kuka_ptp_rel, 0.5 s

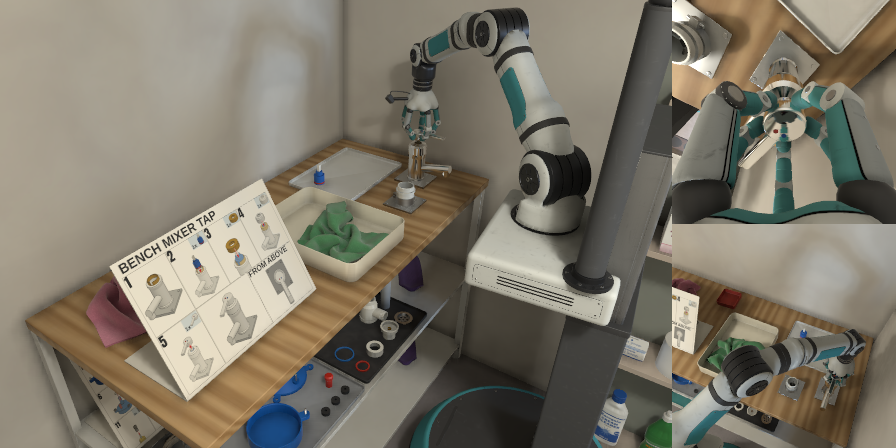R joints 42 42 74 0 63 70, 540 -435 162, 0 0 -100, -38 -92 0, 37, tips 0 -25 146, 25 -8 146, 15 22 146, -16 21 146, -25 -8 145. Torso joints 680. Base. Camera -78 1150 871, 43 -73 -53, -87 -50 -1

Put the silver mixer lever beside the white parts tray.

PTP_REL {A1 -4.15, A2 5.60, A3 -12.38, A4 -0.34, A5 6.72, A6 -20.64}
GRIP(22.3)
SET_thumb({thumb_x 0.0, thumb_y 1.2, thumb_z -1.2})
SET_index({index_x -1.0, index_y 1.3, index_z -1.1})
SET_middle({middle_x -0.2, middle_y -0.9, middle_z -1.1})
SET_ring({ring_x 0.8, ring_y -0.1, ring_z -1.6})
SET_little({little_x 1.1, little_y 0.0, little_z -1.1})
